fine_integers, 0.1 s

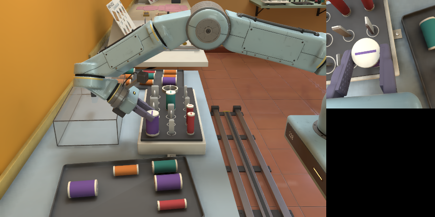R 595 -27 113, -80 1 -60, 0 100 2, 36. Base. Camera 547 761 514, 1 -90 -43, -100 -1 0
59465,-2736,11268,84,-22178,-217,3627,0,0,0

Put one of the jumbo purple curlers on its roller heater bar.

59463,-2732,11294,84,-22174,-216,4646,0,0,0
